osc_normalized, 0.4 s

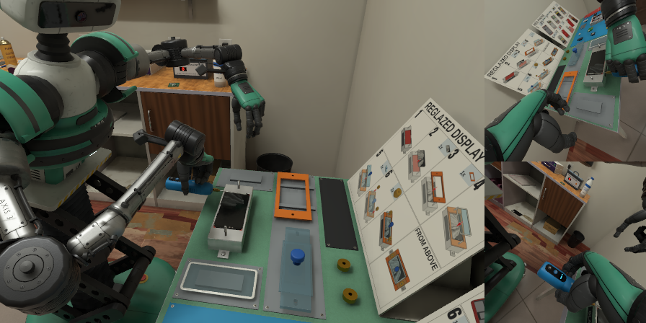R 361 -2 39, -11 0 -99, -2 100 0, 26, tips 16 26 124, 23 68 125, 6 67 124, -10 32 88, -21 39 94. L 481 184 122, 1 -1 -100, -70 71 -1, 42, tips 15 -18 124, 24 -75 125, 6 -76 125, -10 -40 66, -21 -39 60. Base. Camera 595 -656 513, -12 85 -51, 99 15 1

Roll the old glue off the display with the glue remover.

[0.000, 0.000, 0.000, 0.000, 0.000, 0.000, 0.77, 0.000, 0.000, 0.000, 0.000, 0.000, 0.000, 0.000, 0.000, 0.000, 0.000, 0.000, 0.000, 0.000, 0.000, 0.000, 0.000, 0.000, 0.000, 0.000, 0.000, 0.000, 0.11, 0.000, 0.000, 0.000, 0.000, 0.000, 0.000, 0.000, 0.000, 0.000, 0.000, 0.000, 0.000, 0.000, 0.000, 0.000, 0.000, 0.000, 0.000]
